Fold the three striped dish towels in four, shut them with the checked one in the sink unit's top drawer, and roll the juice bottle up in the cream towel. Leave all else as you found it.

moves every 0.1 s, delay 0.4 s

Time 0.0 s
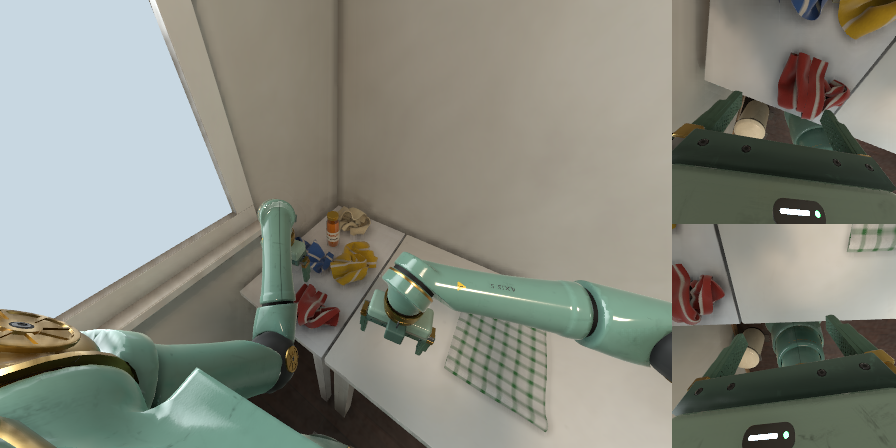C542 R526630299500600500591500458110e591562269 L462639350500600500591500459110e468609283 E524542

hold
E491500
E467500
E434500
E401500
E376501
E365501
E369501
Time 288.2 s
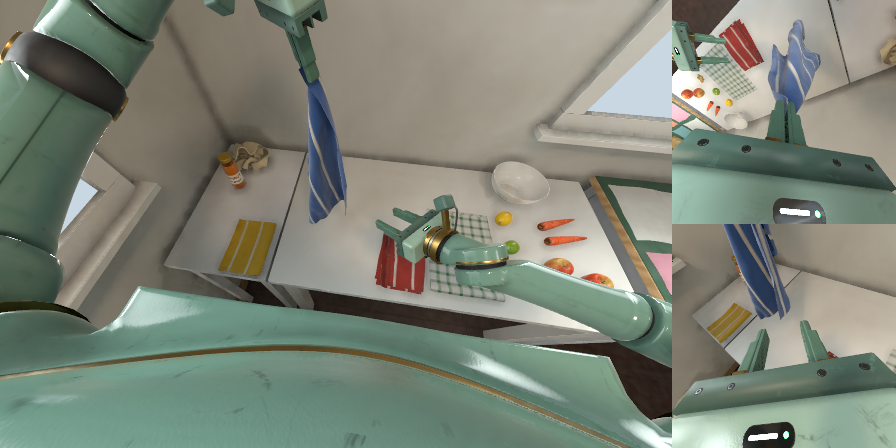C560 R526613319447548570580500560044e618579245 L487552352523597510441505581002e419537320 E508560

hold
hold
hold
hold
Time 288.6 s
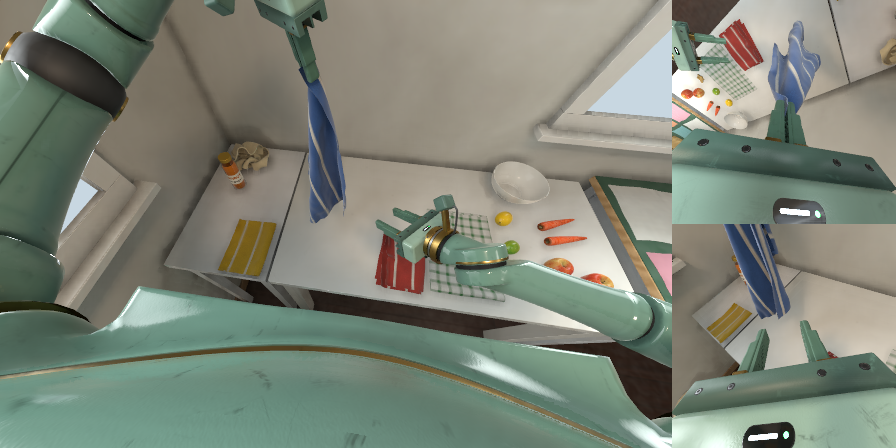C560 R526613319447548570580500560044e618579245 L487552352523597510441505581002e419537320 E508560

hold
hold
hold
hold
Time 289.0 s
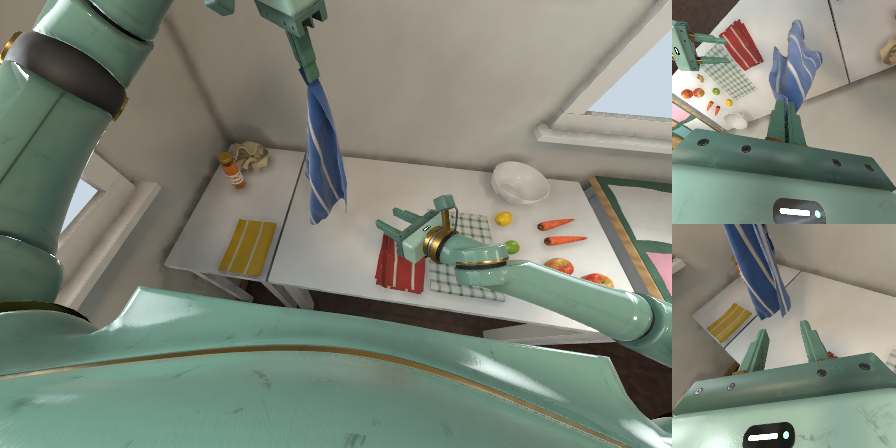C560 R526613319447548570580500560044e618579245 L487552352523597510441505581002e419537320 E508560

hold
hold
hold
hold
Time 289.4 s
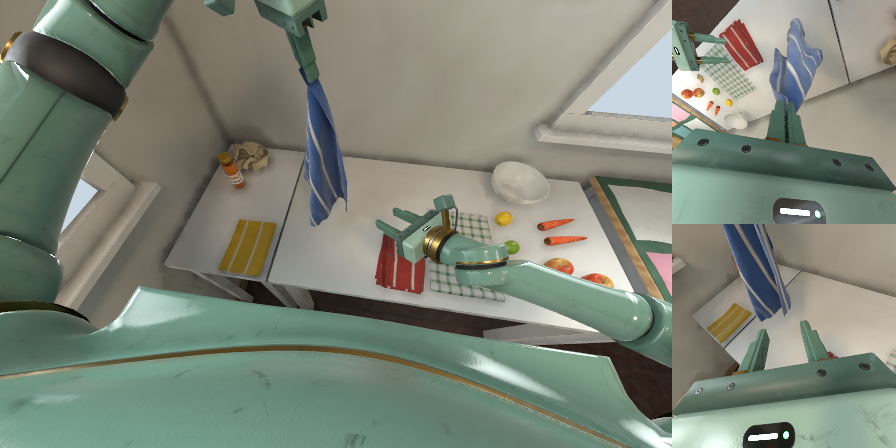C560 R526613319447548570580500560044e618579245 L487552352523597510441505581002e419537320 E508560

hold
hold
hold
hold
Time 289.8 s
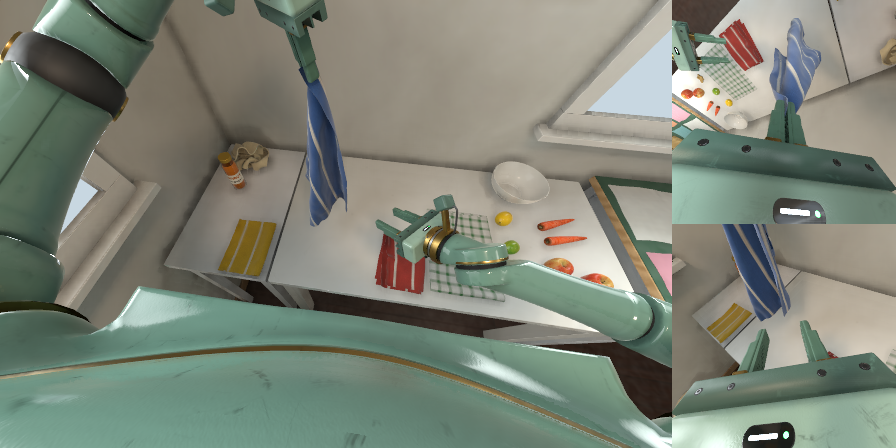C560 R526613319447548570580500560044e618579245 L487552352523597510441505581002e419537320 E508560

hold
hold
hold
hold
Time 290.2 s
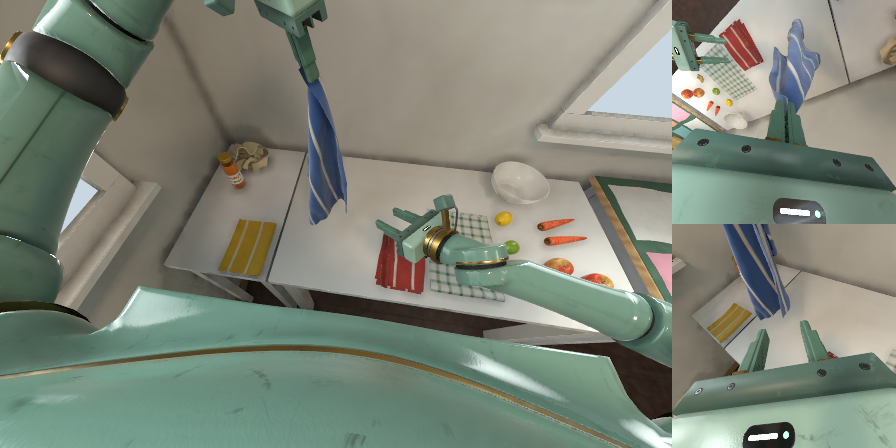C560 R526613319447548570580500560044e618579245 L487552352523597510441505581002e419537320 E508560

hold
hold
hold
hold
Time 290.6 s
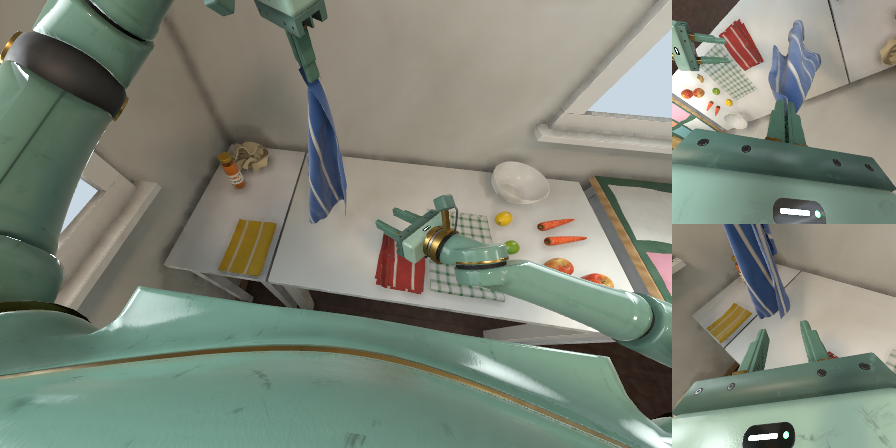C560 R526613319447548570580500560044e618579245 L487552352523597510441505581002e419537320 E508560

hold
hold
hold
hold
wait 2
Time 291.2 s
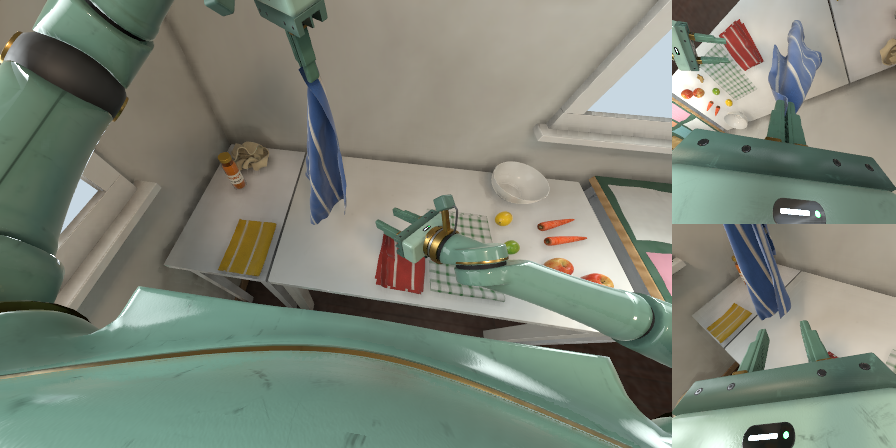C560 R526613319447548570580500560044e618579245 L487552352523597510441505581002e419537320 E508560

hold
hold
hold
hold
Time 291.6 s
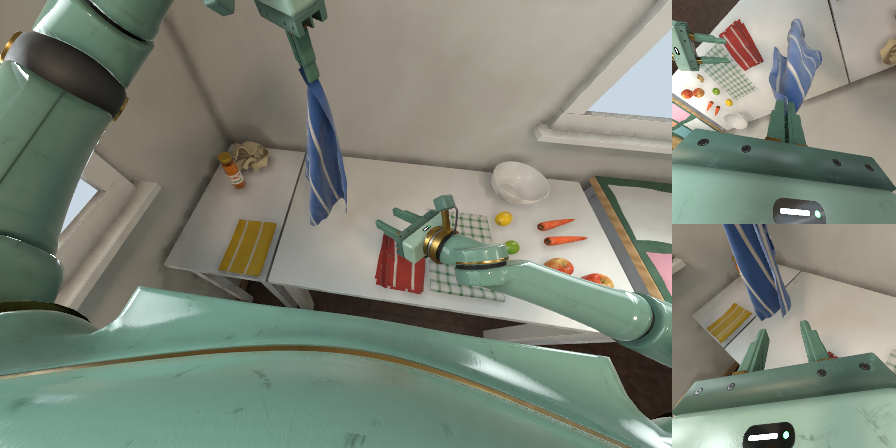C560 R526613319447548570580500560044e618579245 L487552352523597510441505581002e419537320 E508560

hold
R498501501503496495500
R497503502506493489500
R496504503507491486500
R496504502507491486500
R496504502507491486500
R496504502507491486500
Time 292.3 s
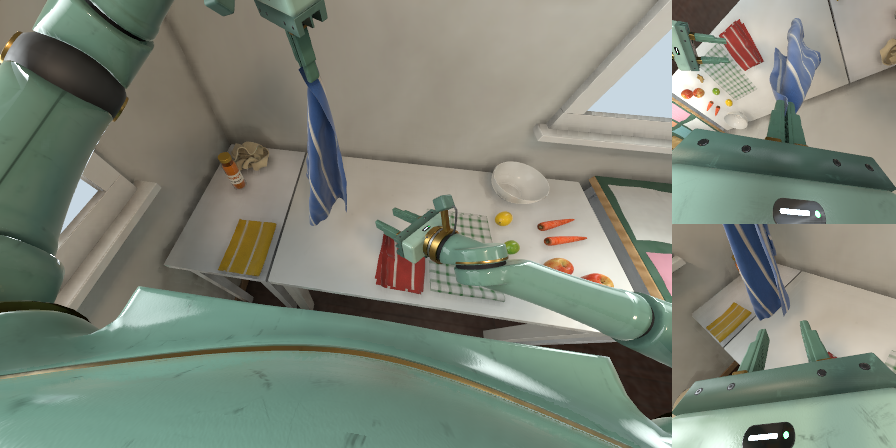C560 R526613320447548570579497562044e618579246 L487551352523597510441505581002e419537320 E508560

R496504503507491486500
R497504503507491486500
R497504502506491486500
R497504502506491486500
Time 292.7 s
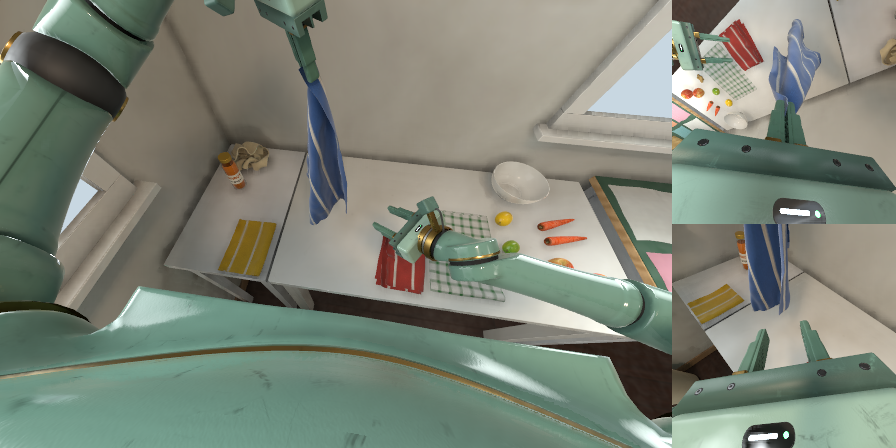C560 R524615321448551569569477569044e617578251 L487552352523597510441505581002e419537320 E508560

R496504502507491486500
R496504502507491486500
R497504502507491486500
R497504503507491486500
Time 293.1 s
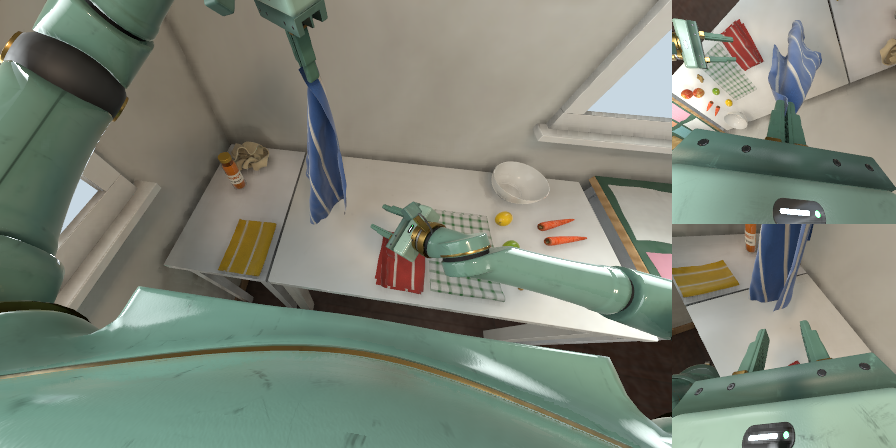C560 R523617322450554568552456573044e616576256 L487552352523597510441505581002e419537320 E508560

R496503503507491486500e494494515
R496504503507491486500
R497504502506492486500
R497504502506492486500
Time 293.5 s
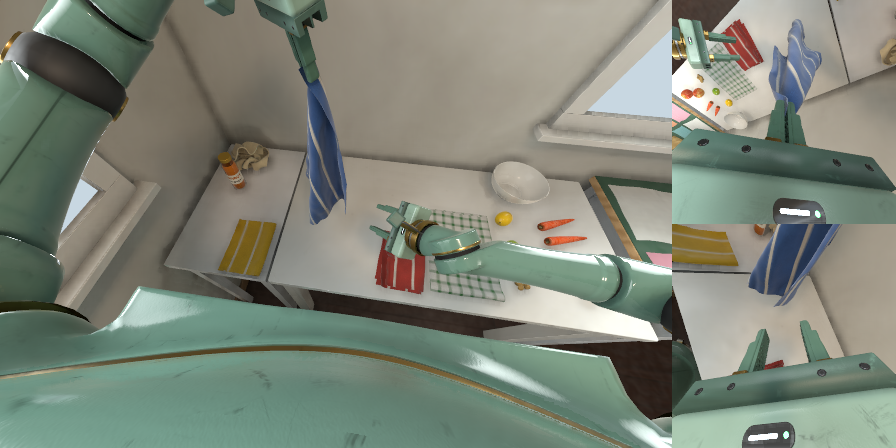C560 R521619323453558567528438573044e614575261 L487552352523597510441505581002e419537320 E508560

R496503502507491486500
R497503503507491486500
R497503503507491487500
R497504503507491486500
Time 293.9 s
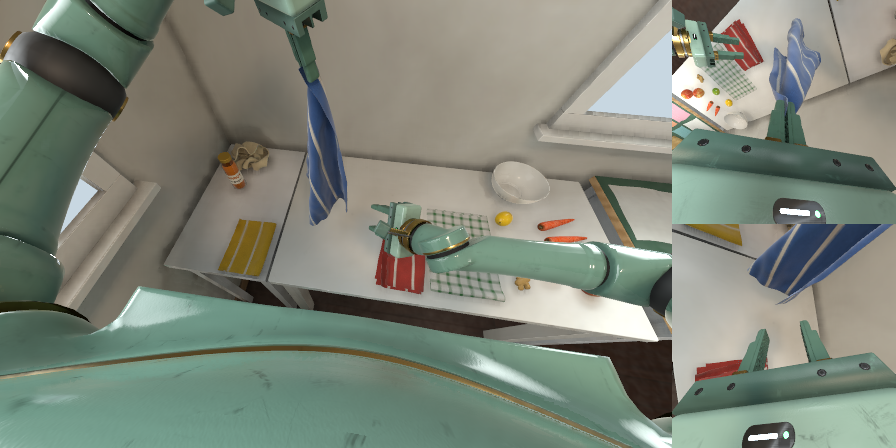C560 R520621324457560567505427568044e611572267 L487551352523597510441505581002e419537320 E508560

R497504503507491486500
R496503502506491486500
R496503503507491486500
R497504503507492486500e491495512
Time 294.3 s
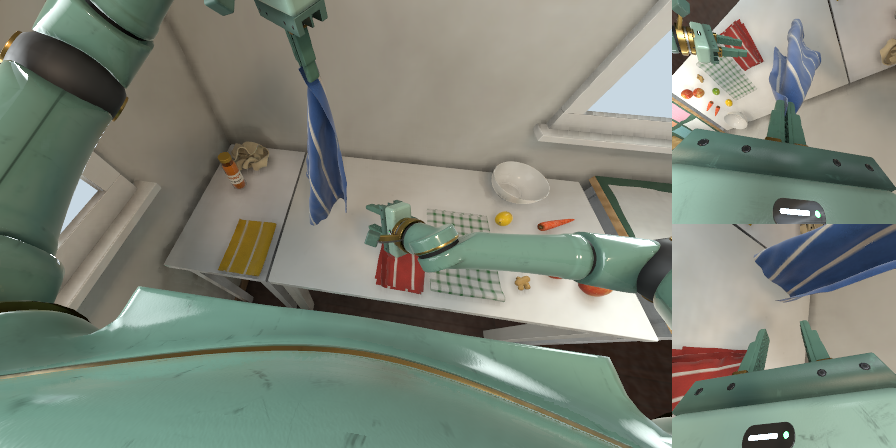C560 R518622326460562568483422561044e608571272 L487551352523597510441505581002e419537320 E508560

R497503503507492486500
R497503503507491486500
R496503503507491486500
R497503503506491486500
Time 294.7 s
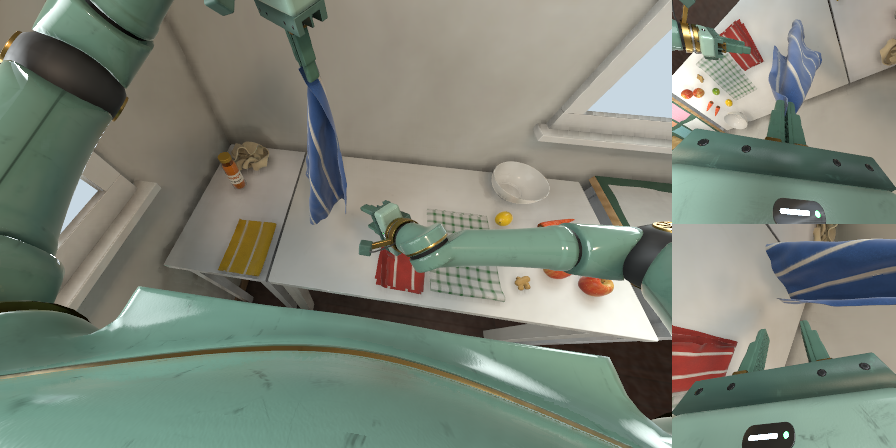C560 R517624327465563569457423547044e605570276 L487551352523597510441505581002e419537320 E508560

R496503503506491486500
R496503503507491487500
R496503503507491487500
R497503503507492486500
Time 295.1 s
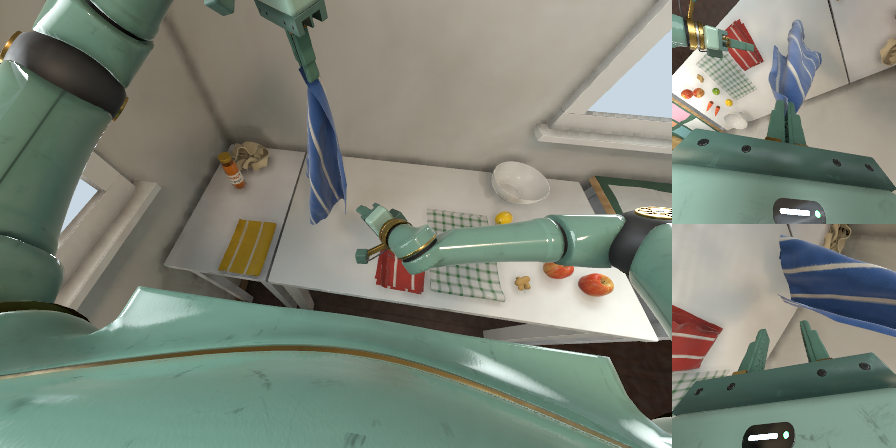C560 R516626328468562572438429534044e601568281 L487551352523597510441505581002e419537320 E508560

R497503502507492486500e488495510
R496502503507491486500
R496502503507491486500
R496503503507491486500
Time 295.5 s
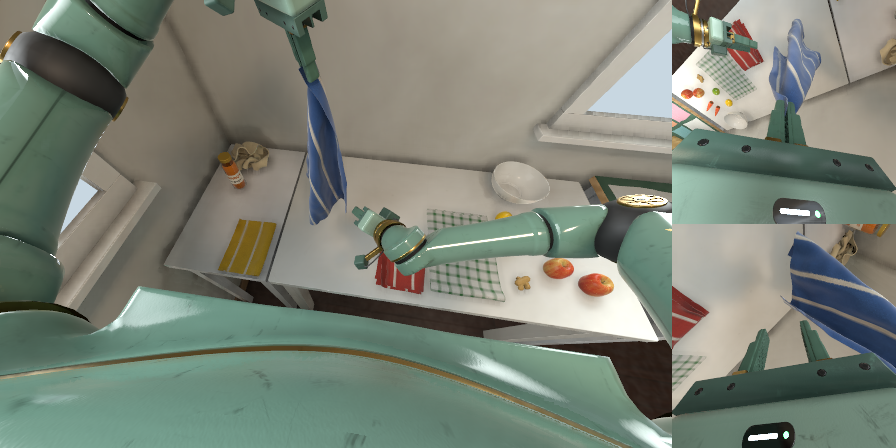C560 R514627330471561574421441518044e597566285 L487551352523597510441505581002e419537320 E508560

R497503503507491486500
R497503503507491486500
R496503503507491486500
R496502503507492486500
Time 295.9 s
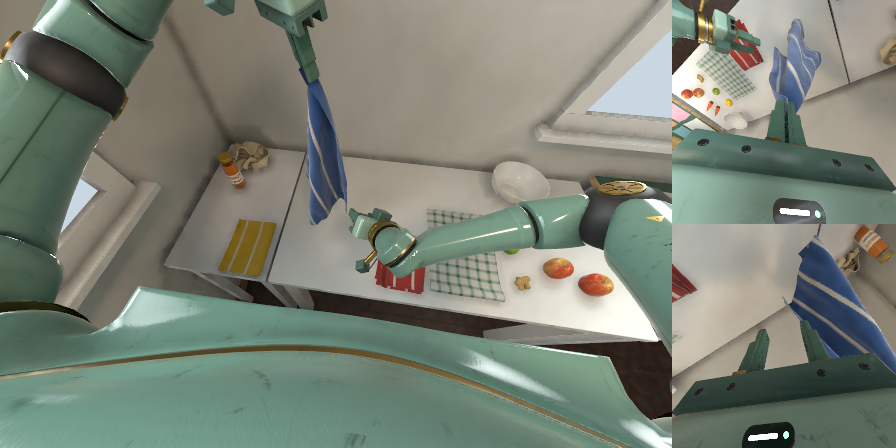C560 R512629331474559577408460499044e592565289 L487551352523597510441505581002e419537320 E508560

R496502503507492486500
R496503502506492487500
R498501501504495492500
hold
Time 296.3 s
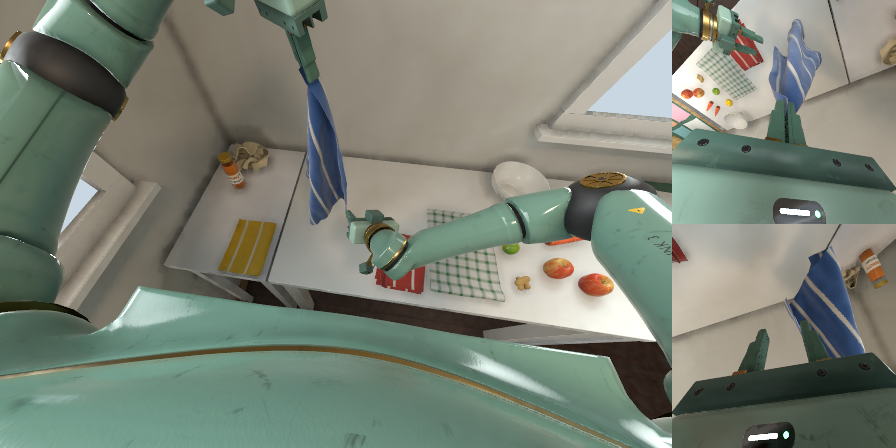C560 R511631333475556579403481483044e587563292 L487551352523597510441505581002e419537320 E508560

R500500500
hold
R499500501
R496505506
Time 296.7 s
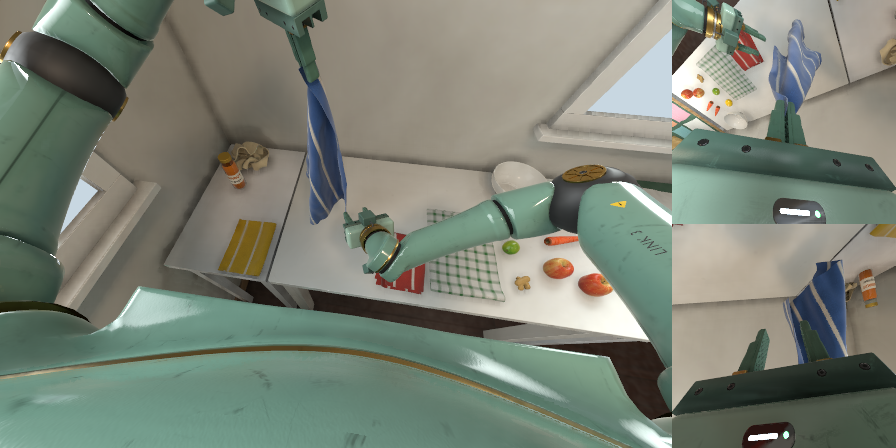C560 R509632334476553582404500472044e583562294 L487551352523597510441505581002e419537320 E508560

R493510512500500500497
R491512515
R491512515
R492512514
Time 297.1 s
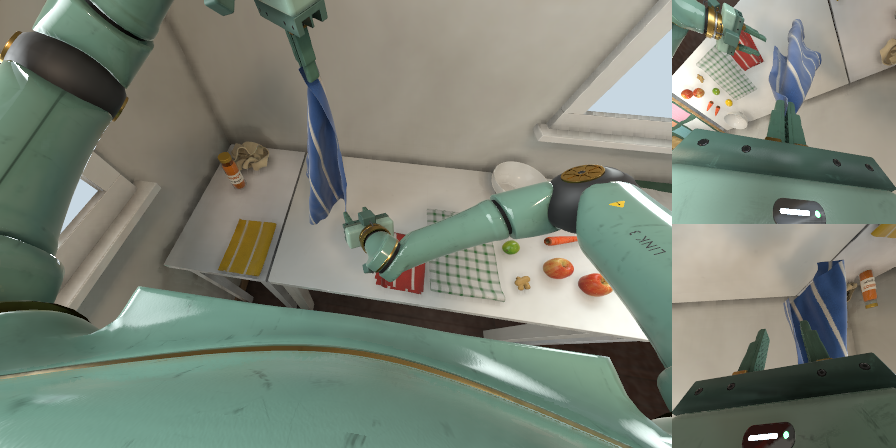C560 R509632335476553582404500472044e582563294 L487551352523597510441505581002e419537320 E508560

R493510512500500500491
R495508510e493506499
R497506508500499500492e498507498
R498504505e499505498
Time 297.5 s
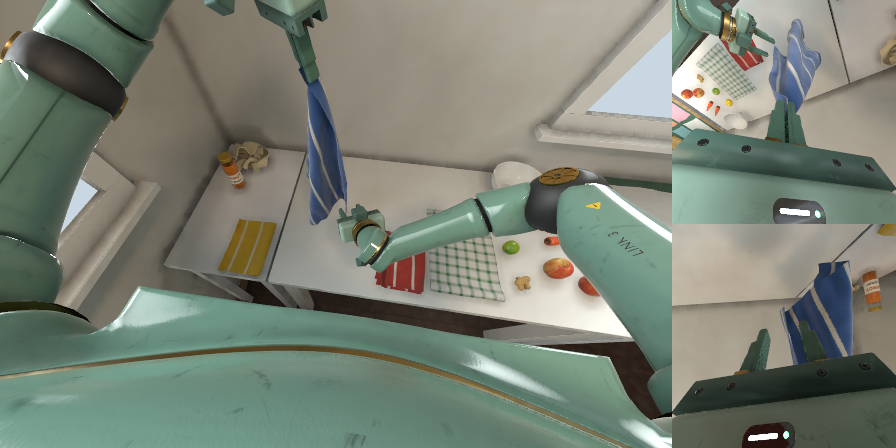C560 R505638341477553582404500472041e577565295 L487551352523597510441505581002e419537319 E508560

R499502503500500500488
R500501502
R500501501
hold
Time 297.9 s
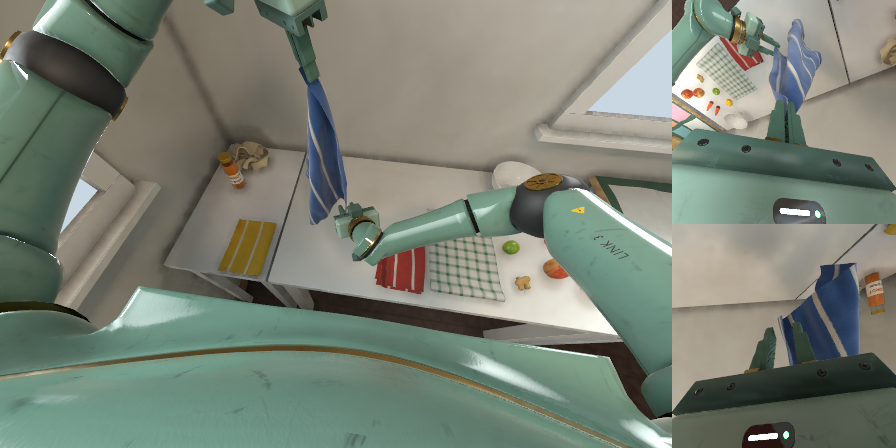C560 R503641346476553582404500472025e573567295 L487551352523597510441505581002e419536320 E508560

hold
R500500500500500500488
hold
hold
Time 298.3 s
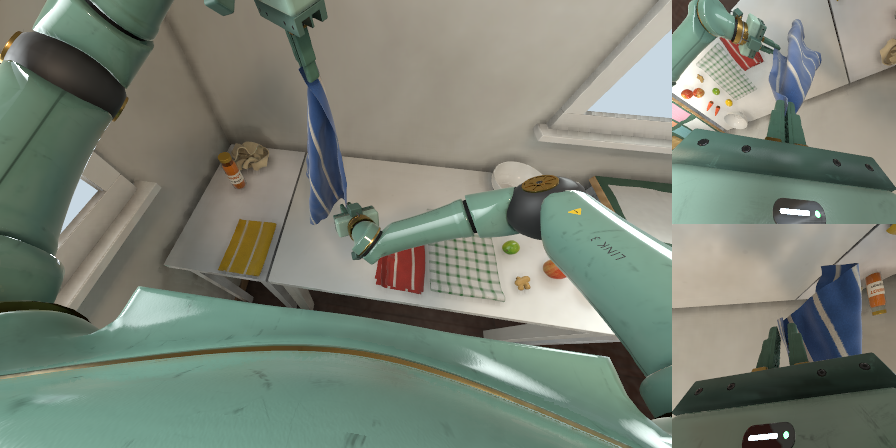C560 R503642347476553582404500472013e573568295 L487551352523597510441505581002e419537320 E508560

R500499500
hold
hold
hold
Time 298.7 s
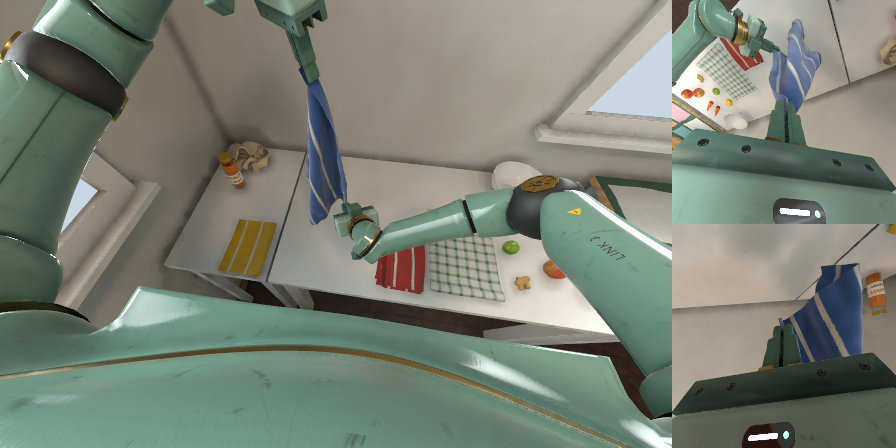C560 R503642347476553582404500472002e573568295 L487551352523597510441505581002e419537320 E508560

hold
hold
hold
hold
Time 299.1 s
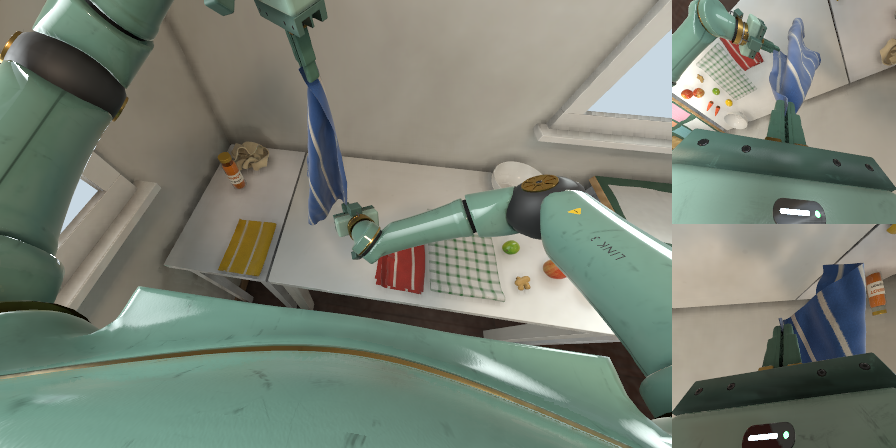C560 R503642347476553582404500472002e573568295 L487551352523597510441505581002e419537320 E508560

hold
hold
hold
hold
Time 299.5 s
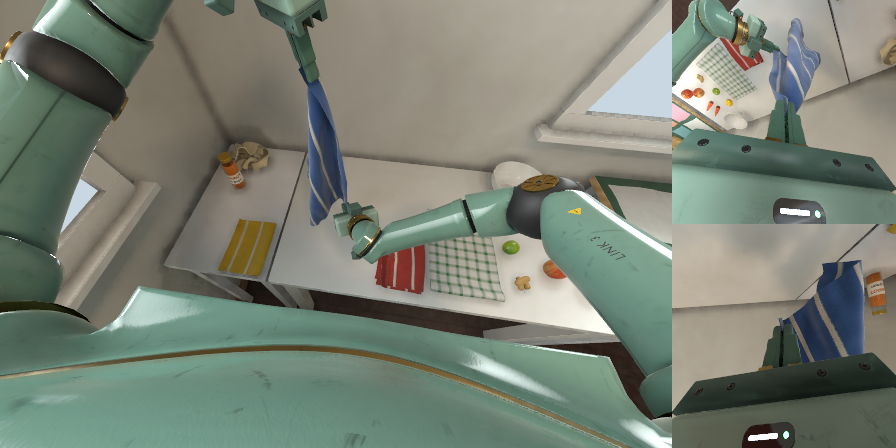C560 R503642347476553582404500472002e573568295 L487551352523597510441505581002e419537320 E508560

hold
hold
hold
hold
R488491494493501501500 L495506512502495500500
